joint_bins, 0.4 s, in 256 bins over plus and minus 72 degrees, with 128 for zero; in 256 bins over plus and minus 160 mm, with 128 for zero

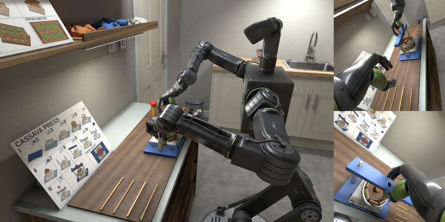R joints 111 18 -108 112 66 -76 101, 464 -4 194, 1 0 -100, 100 -2 1, 34, tips 15 22 124, 24 71 125, 6 71 125, -10 43 56, -22 42 51. L joints 123 96 -114 113 124 -58 -43, 391 333 238, 15 -21 -97, -56 79 -26, 35, tips 15 -22 124, 24 -72 125, 6 -72 125, -10 -40 66, -21 -39 60. Torso joints 429. Base. Camera 164 1076 699, 24 -88 -40, -96 -27 0

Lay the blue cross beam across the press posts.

130 129 130 127 132 127 125 127 127 106 132 129 142 130 128 142 130 128 128 129 128 128 128 128 128 128 128 128 128 128 95 128 128 128 128 128 128 128 128 128 128 128 128 128 128 128 128 128 128 128
